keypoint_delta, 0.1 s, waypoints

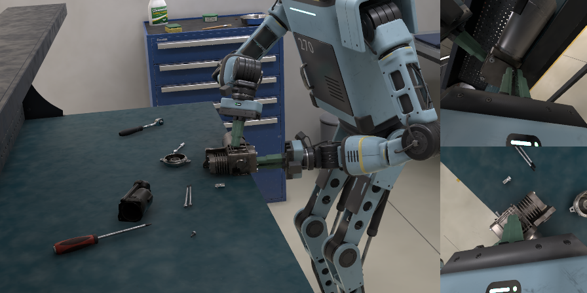R 12 607 1688, -20 90 -39, -90 -2 43, 0. L 82 685 1723, -100 1 -7, -1 94 33, 9. Base. Camera 697, -2 34 94, 100 5 0

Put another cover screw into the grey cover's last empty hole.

R500509499500502505500502504 L500499499501506501501496498 B500501500
